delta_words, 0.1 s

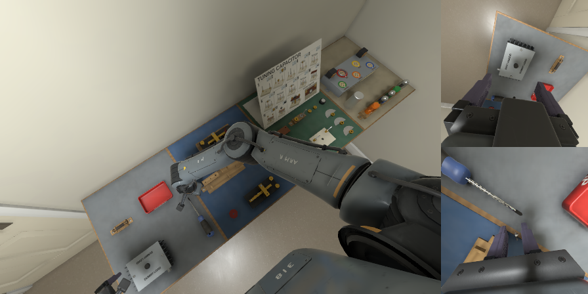R -130 942 141, 0 100 0, -99 0 16, 30. L -298 737 -200, 0 99 14, -69 -10 71, 94. Base. Head -36 69. Camera 956, 0 93 36, 100 0 0

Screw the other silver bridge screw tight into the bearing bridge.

R down 3 away 1 tipaway 0 L away 1 B500500500 E501500
